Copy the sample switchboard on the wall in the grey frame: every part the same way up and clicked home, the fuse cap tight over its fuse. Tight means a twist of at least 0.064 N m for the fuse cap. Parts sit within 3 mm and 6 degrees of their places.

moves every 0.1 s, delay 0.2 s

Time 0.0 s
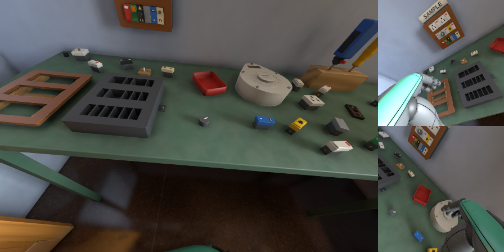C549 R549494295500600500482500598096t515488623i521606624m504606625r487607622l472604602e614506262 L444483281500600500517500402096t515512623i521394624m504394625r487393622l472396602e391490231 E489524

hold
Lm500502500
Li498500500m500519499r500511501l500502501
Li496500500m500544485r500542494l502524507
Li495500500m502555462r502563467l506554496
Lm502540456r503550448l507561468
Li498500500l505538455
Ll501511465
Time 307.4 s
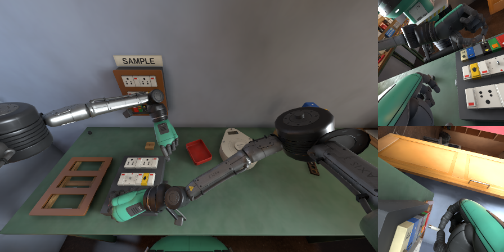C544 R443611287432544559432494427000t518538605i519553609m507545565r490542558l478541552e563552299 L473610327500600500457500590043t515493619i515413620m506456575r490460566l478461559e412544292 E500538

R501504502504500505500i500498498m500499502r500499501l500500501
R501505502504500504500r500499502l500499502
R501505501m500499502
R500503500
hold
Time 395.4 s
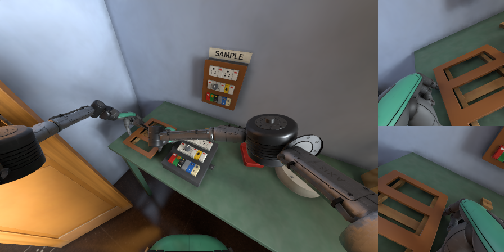C544 R468624354476596514549500587061t512495625i513598626m506544574r490540566l478539559e546554298 L422627377525596487452500412061t512505624i514401626m506456574r490460566l479461560e403552285 E500538

R506462496t503518502i502482502 L510462495t503491502i502507502m500500498r500499498l500500498
R517472490m500500497r500500497l501500497 L521472489i501508502m500500497r500500497
R528484484t502508501i502490501m500500497r500500497l500500498 L532485483t504489502i501510502m500500497r500500497l501500497
R537493479t502499500i502499500m500500497l500500498e542493500 L542494477t504485501i501513501m500500497r500500497
R543497476t502495499i502504499m500500497r500500497l500500498e546493496 L548497474499500500500m500500497r500500497l501499497
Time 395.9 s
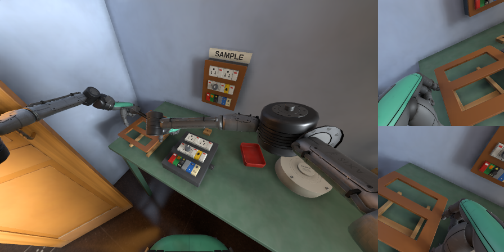C544 R474608351476596514549499587038t513511627i514584628m506544570r490540562l479540557e557548300 L427611374524596487451501413054t511500625i514407627m506456572r490460564l479461558e394542280 E500538

R546499474t502493499i501506499m500500497l501501498e548494492 L550499472m500500497r500500497
R546497474t503493499i501508499m500500497r500501498l500501498e548495488 L550498472t503501500i502499499m500500497r500500497l500500498
R546498474t503492499i501508499e547496485 L550500472t503506500i502495499m500500497r500499497l500500498
R546499474499500500500t503493499i501507499m500500501r500501500l500500501e546495482 L550499472t502508500i501493499m500500497l500500498
R546499474t503494500i501506500m500500503r500500502e545494478 L549500472t502509500i501492500m500499498l500499499e508482508
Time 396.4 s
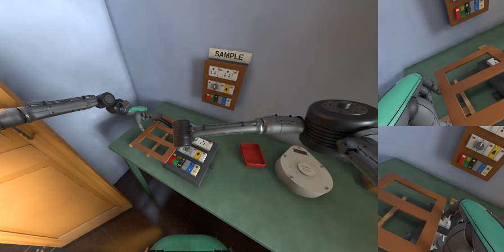C544 R497607339476596514549499587046t512505626i514588627m506544566r490541559l479541553e581545296 L451610362524596487452500412039t513490626i514416627m506456567r490460560l479460554e391535278 E500538

R544500475t503495500i501505500m500500504r500500503l501499502e544494475 L548500473t502508500i501494500m500500501r500499500l500499500
R539502478t503496500m500500503r500500503l501499502 L543501476t503506499i502495499m500500503r500499502l500500502
R533505481t501496499i502503499m500500506l500499502 L535505480t502506499i502494499m500502508r500501508l501502507e512495510
R521507487r500500502 L523508487i502494499m500501508e509504508
R510509493i503503499r500500502l500500502 L512509493t500503499m500500506l500501504e504508504
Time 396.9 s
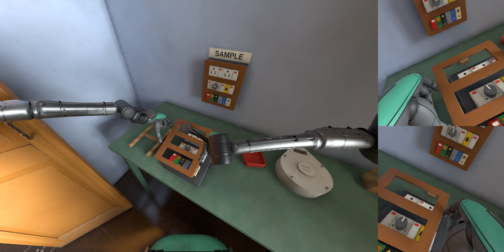C544 R519608327476596514549499587057t515498625i513596626m506543570r490541562l479540556e602543284 L474610350525596487452501412055t515501625i513405626m506456567r490459559l479460554e396528283 E500538

Ri503503500r500500502 L505506497i503497499e500507501
R500502500r500500502l500500502
Rr500500502
Ri503500501l500500501 Li504500500
R499499500499499501500 L502499500499501501500
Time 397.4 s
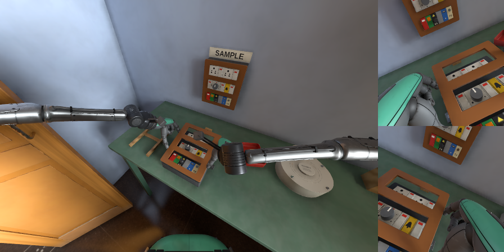C544 R524611324476596514549500587062t515495624i514600625m506544574r490541565l478539559e605544281 L478613347525596487452500412061t515504624i514400625m506457574r490460566l479461559e397530283 E500538

R499500501496499503500 L502500500496500502500i504500501
R500502503494499504500i504499500 L502501501493500504500
R501503503493499505500 L502502500492501505500
R501503502493499505500i504499500 L503502500493501504500i503501501
R499505501495499503500 L503505499496501502500
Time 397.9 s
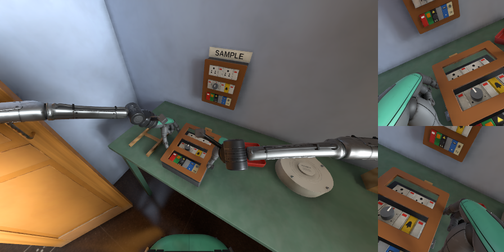C544 R524611324473596508549507587062t515495624i514599625m506544574r490541566l478539559e606543280 L478613348521596480453492412061t515504624i515400625m506457575r490460566l479461560e400530286 E500538

R498507500i503499500 L502507499i503502501
R498506500 L501507499
R498503500i503498501 L501504499i503502500
Li503502500
Ri503498501
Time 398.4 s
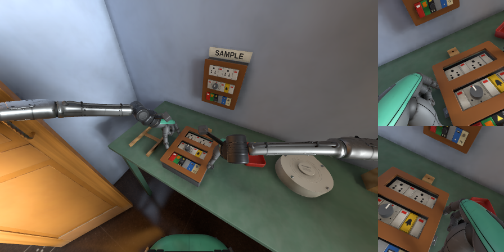C544 R524614325470595502549514586062t515495624i515599625m506544574r490541566l478539559e606544279 L478617348518595475453487413060t515504624i515401625m506457575r490460566l479461560e402531287 E500538

hold
hold
R498499501498499501500 L502500499498502501500
R498499501497499502500i503499501 L502500500496502501500i503500501
R498501501497499502500 L503501500
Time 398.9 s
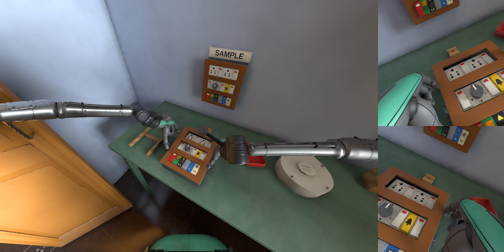C544 R524615325470595502549514586061t515495624i515598625m506544574r490541566l478539559e606544280 L478617348518595475453486413060t515504624i515402625m506457575r490460566l479461560e402531287 E500538

R499503500 L503503499499501500500
R498504500 L502504498
R498505500 L502505498
R498504500 L502504499
R498502500 L502503499
